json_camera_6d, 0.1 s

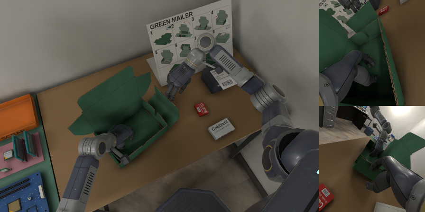R 73 -51 898, -15 58 80, -74 47 -48, 41, tips 15 21 124, 23 78 125, 6 77 124, -10 40 65, -21 39 58. L -140 153 901, 0 48 88, -52 75 -41, 30, tips 15 -24 124, 24 -69 125, 6 -70 125, -10 -40 66, -21 -39 60. Base. Camera 883, -1 -47 -88
{"right": {"position": [0.073, -0.051, 0.898], "rotation": [0.656, 0.662, -0.362, -0.741, 0.473, -0.478], "gripper": 0.041, "thumb": [0.015, 0.021, 0.124], "index": [0.023, 0.078, 0.125], "middle": [0.006, 0.077, 0.124], "ring": [-0.010, 0.040, 0.065], "little": [-0.021, 0.039, 0.058]}, "left": {"position": [-0.140, 0.153, 0.901], "rotation": [0.856, 0.453, -0.248, -0.517, 0.754, -0.406], "gripper": 0.030, "thumb": [0.015, -0.024, 0.124], "index": [0.024, -0.069, 0.125], "middle": [0.006, -0.070, 0.125], "ring": [-0.010, -0.040, 0.066], "little": [-0.021, -0.039, 0.060]}, "base": [0.000, 0.000, 0.000]}

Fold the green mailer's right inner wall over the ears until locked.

{"right": {"position": [0.048, -0.039, 0.878], "rotation": [0.656, 0.663, -0.361, -0.746, 0.495, -0.447], "gripper": 0.057, "thumb": [0.015, 0.011, 0.124], "index": [0.024, 0.082, 0.126], "middle": [0.007, 0.085, 0.126], "ring": [-0.010, 0.040, 0.066], "little": [-0.021, 0.039, 0.059]}, "left": {"position": [-0.141, 0.159, 0.907], "rotation": [0.856, 0.453, -0.248, -0.517, 0.749, -0.414], "gripper": 0.032, "thumb": [0.017, -0.023, 0.125], "index": [0.023, -0.069, 0.126], "middle": [0.006, -0.070, 0.125], "ring": [-0.010, -0.040, 0.067], "little": [-0.021, -0.039, 0.060]}, "base": [0.000, 0.000, 0.000]}
